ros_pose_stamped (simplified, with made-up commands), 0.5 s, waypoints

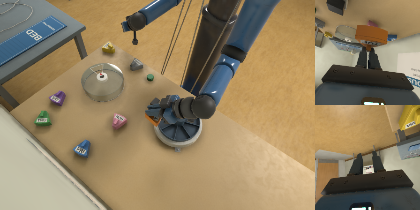R 174 -372 901, -20 -69 -70, 96 -27 0, 30. L 462 158 993, 36 -69 -63, 89 46 0, 11. Base. Camera 736 435 1677, -39 -35 -85, -74 67 7
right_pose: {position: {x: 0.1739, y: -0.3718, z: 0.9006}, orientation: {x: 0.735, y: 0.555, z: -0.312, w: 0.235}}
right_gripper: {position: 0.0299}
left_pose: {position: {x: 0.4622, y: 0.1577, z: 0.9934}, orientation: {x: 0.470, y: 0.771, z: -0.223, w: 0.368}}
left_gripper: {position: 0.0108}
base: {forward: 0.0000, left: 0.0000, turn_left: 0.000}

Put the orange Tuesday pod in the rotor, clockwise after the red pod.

right_pose: {position: {x: 0.1730, y: -0.3727, z: 0.9003}, orientation: {x: 0.735, y: 0.555, z: -0.311, w: 0.235}}
left_pose: {position: {x: 0.4616, y: 0.1566, z: 0.9940}, orientation: {x: 0.470, y: 0.771, z: -0.222, w: 0.368}}
left_gripper: {position: 0.0001}
base: {forward: -0.0247, left: -0.0569, turn_left: 0.272}
